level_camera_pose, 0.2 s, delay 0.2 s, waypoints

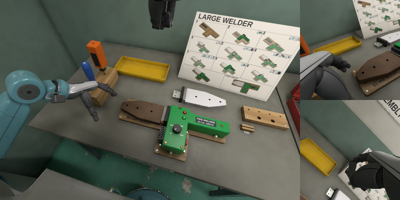R 29 171 312, 0 100 0, 28 0 96, 0, tips 33 78 94, 29 110 121, 5 40 64. L -166 407 279, 46 87 -18, -36 -1 -93, 96, tips 15 12 123, 23 -106 124, 6 -106 125. Base. Head 16 53. Camera 1265, 0 80 60, 100 0 0
R507543328500600500528500596000t500500500i500500500m500500500 L459602320546587482464499407096t500500500i500500500m500500500 B500500500 E500500

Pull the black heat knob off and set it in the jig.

L473600320548585477457500410096i499500500 B500499500 E505498
